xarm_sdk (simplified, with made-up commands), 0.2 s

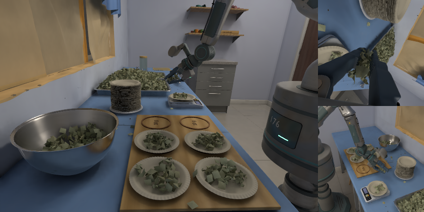R 514 -434 161, 60 -54 -59, 44 -39 81, 13. Base. Camera 617 531 342, -6 -94 -33, -100 5 3
arm.set_servo_cartesian([513.6, -434.1, 160.7, 126.3, 0.0, 48.2])
arm.set_gripper_position(123)
base.move(0.0, 0.0, 0.0)

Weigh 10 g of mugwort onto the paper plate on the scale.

arm.set_servo_cartesian([472.4, -455.2, 143.1, 126.4, 0.2, 44.2])
arm.set_gripper_position(121)
base.move(0.0, -0.1, 0.0)
